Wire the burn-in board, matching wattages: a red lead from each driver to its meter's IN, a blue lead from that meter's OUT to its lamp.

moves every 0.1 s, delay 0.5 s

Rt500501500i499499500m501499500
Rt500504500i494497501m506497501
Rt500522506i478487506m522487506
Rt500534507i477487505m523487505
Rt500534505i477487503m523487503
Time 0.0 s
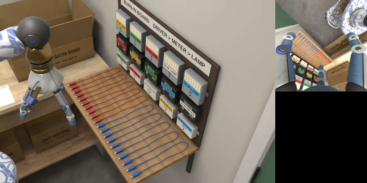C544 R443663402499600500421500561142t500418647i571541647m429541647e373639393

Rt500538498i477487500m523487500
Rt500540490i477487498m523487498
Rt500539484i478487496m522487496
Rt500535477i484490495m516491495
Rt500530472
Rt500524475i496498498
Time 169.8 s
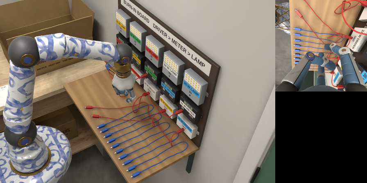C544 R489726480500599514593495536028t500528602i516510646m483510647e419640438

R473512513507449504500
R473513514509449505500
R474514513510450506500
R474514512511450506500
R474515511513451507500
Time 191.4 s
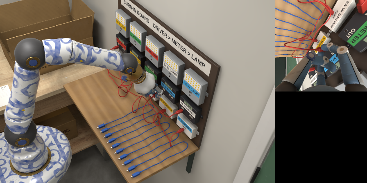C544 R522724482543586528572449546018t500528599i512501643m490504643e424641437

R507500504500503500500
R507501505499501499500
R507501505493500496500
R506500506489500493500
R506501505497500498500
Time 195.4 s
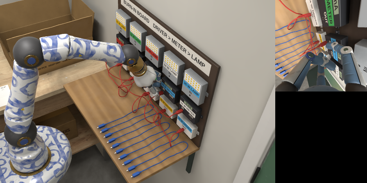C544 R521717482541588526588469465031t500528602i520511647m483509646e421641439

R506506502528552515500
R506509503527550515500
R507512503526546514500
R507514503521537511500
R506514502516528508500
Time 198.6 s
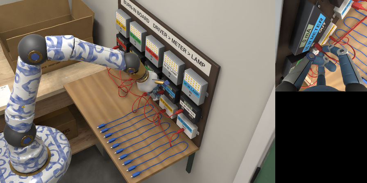C544 R526724485545584529429554454018t500528599i510507644m491507643e424643445

Rt500500501i506504499m494504499
hold
Rt500500502i507503499m493503499
Rt500501502i508502499m492503499
Ri503500502m496501502
R500500500t500500498i499499503m500499503
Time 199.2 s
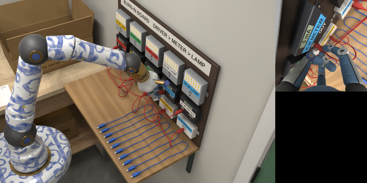C544 R526724485545584529429554454019t500528599i510508644m491507643e424643445

Ri496497502m503497502
Ri498498501m502498502
Ri499499501m500499502
hold
Rt500500501
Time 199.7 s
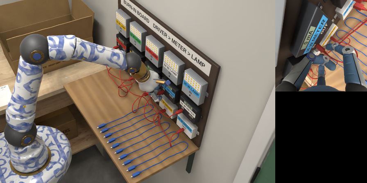C544 R527724485546584529429554454033t500528602i519512644m482512643e425643446

hold
R499498499t500500502
R496492498t500500502
R491485495
R479482492498500503500
R467484489495500507500
R455496488492500512500
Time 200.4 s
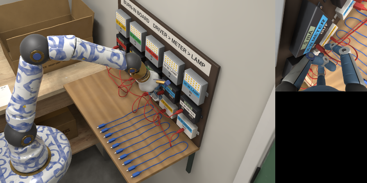C544 R527724485546584529429554454029t500528600i517510646m483510646e425643446

R447509489489500517500
R445519490487500521500
R446525491486500523500
R447530492485500524500
R449532492485500524500
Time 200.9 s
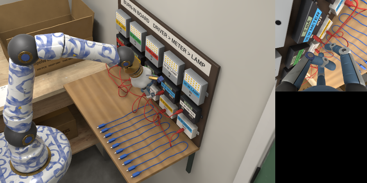C544 R516717482541588526427548452029t500528602i517510646m483510646e418640441

R450536492485500524500
R453537492485500523500e514509529
R461536492486500523500e518513535
R470533492487500521500
R480527493489500518500
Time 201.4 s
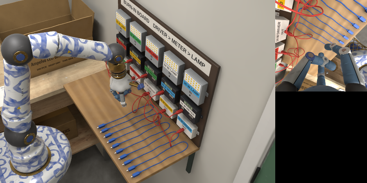C544 R488729476507600504416508446029t500528602i517510646m483510646e413639440

R487519495492500513500
R493510498496500507500
hold
hold
hold
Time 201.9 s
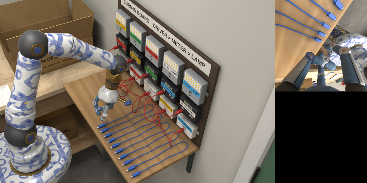C544 R468745471473595482421468449029t500528602i517510646m483510646e421644453

R506511504
R511521507500501500500
R511523508
R507518505
R504512502
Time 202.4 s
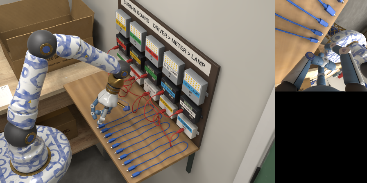C544 R464750469462589475425455451029t500528602i517510646m483510646e426648459

R502509501
hold
hold
Ri500499500
hold
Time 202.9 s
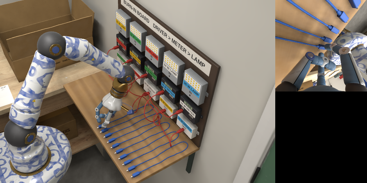C544 R468758472461589475425454452029t500528602i517510646m483510646e431653465

R500500500
Ri494496501m506496501
Ri487493493m513493493
Ri487493493m513492493
Ri487493492m513493492
Ri486496492m515496492
Ri485498492m515498492
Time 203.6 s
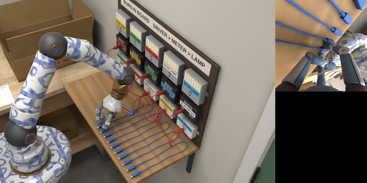C544 R468760473462589475425455452028t500528602i516509646m483510646e432654466

Ri485499492
Rt500500497
Rm515499493
hold
hold
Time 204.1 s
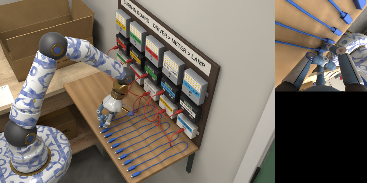C544 R468760472462589475425454452018t500528602i511502644m488502644e432654466

R500499500
R500493500501498500500
R500485502503495500500
R499474508507488499500
R499466516512479499500
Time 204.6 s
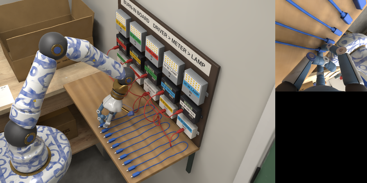C544 R468760473462589475425455452018t500528599i511502644m488503644e432654466

R498462525517467498500
R498463532520457497500
R498467537520452495500
R499470540519451493500
R500473543516451492500
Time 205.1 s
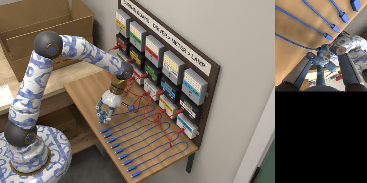C544 R468753475466591477431459440018t500528599i511502644m488503644e429651463

R500476544514450490500
R500479546511450489500
R500480546509450487500
R502483547507450485500
R502485548505450484500
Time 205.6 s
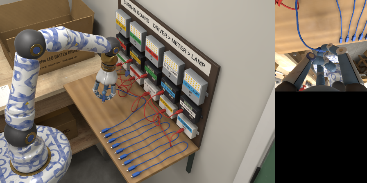C544 R468735493487599490497490401018t500528599i511502644m488503644e419643452

R503488549501450482500
R505491549499451480500
R507494549497452479500
R509497547495453478500
R512502541494458478500
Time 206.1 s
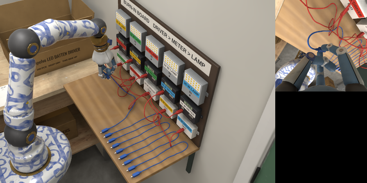C544 R469726515509600504570497429018t500528599i511502644m488503644e414642451

R513506533494465480500
R511508521495475485500
R509507511496484490500
R505504504498492495500
hold
